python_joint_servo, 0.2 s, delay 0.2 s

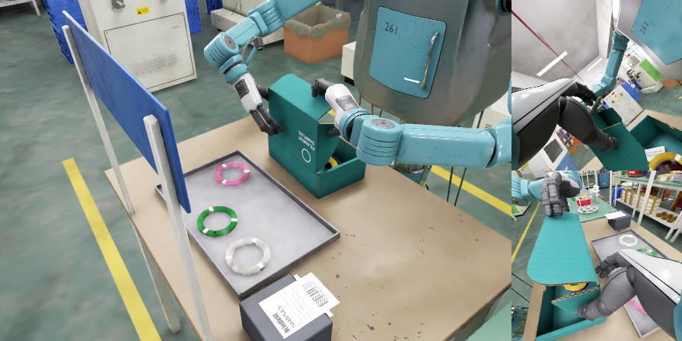R joints 58 37 -58 82 101 -76 -2, 439 -120 147, -63 27 -73, 60 77 -23, 72, tips 14 3 124, 21 90 125, 4 90 125. L joints 45 31 -44 85 129 -72 -79, 417 37 219, -18 -72 -67, 17 65 -74, 82, tips 16 2 124, 22 -96 125, 4 -95 125. Torso joints 364. Base. Camera 958 603 657, -41 -68 -61, -83 56 -6
right.servo_j([1.014, 0.646, -1.004, 1.425, 1.765, -1.331, -0.037])
right.gripper.move(0.072)
right.move_thumb(0.014, 0.003, 0.124)
right.move_index(0.021, 0.090, 0.125)
right.move_middle(0.004, 0.090, 0.125)
left.servo_j([0.792, 0.538, -0.765, 1.489, 2.251, -1.249, -1.384])
left.gripper.move(0.082)
left.move_thumb(0.016, 0.002, 0.124)
left.move_index(0.022, -0.096, 0.125)
left.move_middle(0.004, -0.095, 0.125)
torso.move(0.364)
base.move(0.000, 0.000, 0.000)

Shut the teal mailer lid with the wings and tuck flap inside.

right.servo_j([1.008, 0.648, -1.002, 1.437, 1.763, -1.326, -0.049])
right.gripper.move(0.070)
right.move_thumb(0.016, 0.005, 0.124)
left.servo_j([0.889, 0.555, -0.858, 1.575, 2.093, -1.225, -1.252])
left.move_thumb(0.015, 0.002, 0.124)
left.move_index(0.021, -0.095, 0.125)
